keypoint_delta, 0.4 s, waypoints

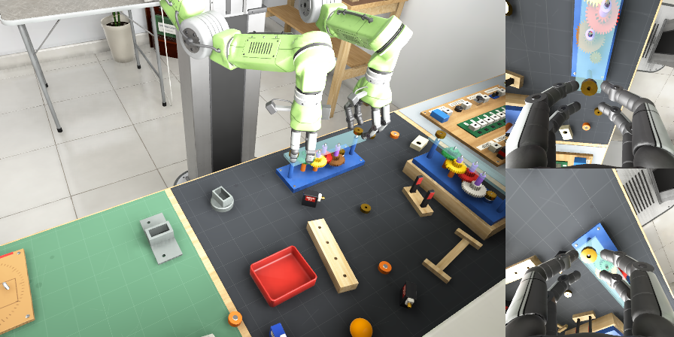R 152 584 684, 5 100 0, 9 0 100, 31, tips 19 -24 147, 18 23 146, -18 23 146, -18 -23 146. L 331 587 799, 3 100 2, -59 0 81, 31, tips 19 23 147, 18 -24 146, -18 -22 146, -18 22 146. Base. Camera 688, 4 69 73, 100 -6 0

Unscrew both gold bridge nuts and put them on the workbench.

R495500492453500515532501465t500500500i500500500m500501500r500499500 L501500489550500502455499479t500501500i500500501m500499500r500501500 B500500500
